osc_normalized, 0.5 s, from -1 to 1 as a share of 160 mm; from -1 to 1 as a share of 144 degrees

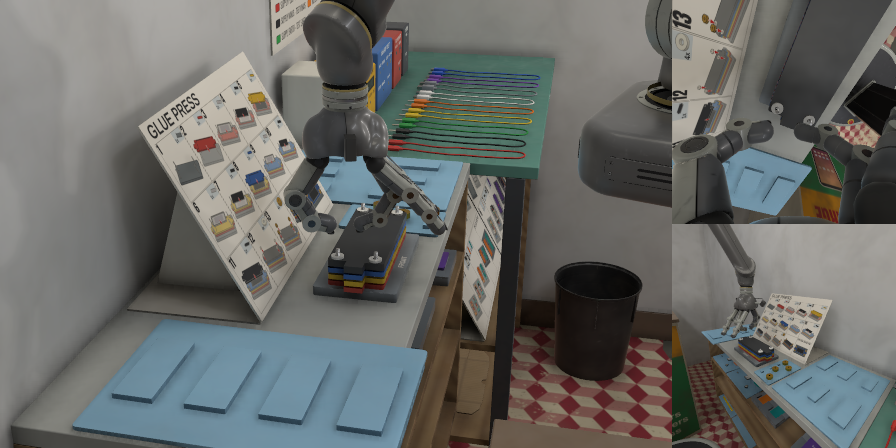R 457 205 98, 0 0 -100, -79 -61 0, 23, tips 0 -24 158, 30 124 157, 0 22 160, -30 123 158. Base. Camera -162 1225 616, 49 -78 -39, -85 -52 -1

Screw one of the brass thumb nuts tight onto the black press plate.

[0.000, -0.003, 0.001, 0.000, 0.000, 0.000, -0.11, 0.000, -0.253, 0.129, 0.000, 0.000, 0.000, 0.000, 0.242, 0.121, 0.000, 0.006, 0.002, 0.000, 0.000, 0.000]
